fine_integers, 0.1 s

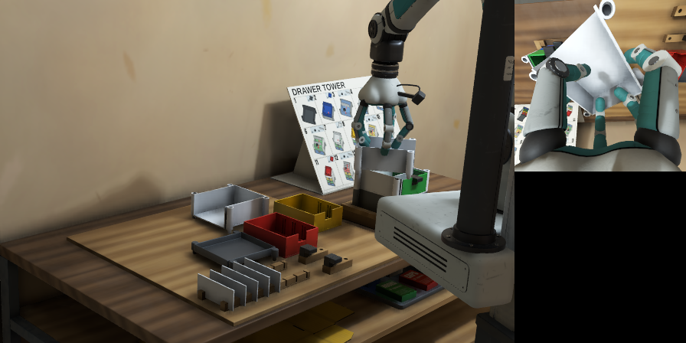R 588 -37 1018, -1 0 -100, 55 83 0, 52, tips 0 -37 146, 60 -17 147, 19 26 146, -19 27 146, -60 -17 147. Base. Camera -932 890 1447, 89 -37 -28, -37 -93 5
58824,-3700,101847,-9062,-29998,38,5225,0,-3676,14643,6033,-1714,14690,1946,2630,14618,-1943,2654,14625,-6042,-1737,14723,0,0,0

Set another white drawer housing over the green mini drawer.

62304,-6864,102154,-12932,-28630,48,5238,0,-3665,14639,4339,-1521,14588,1899,2625,14640,-1938,2658,14631,-4319,-1516,14629,-12,-16,-1
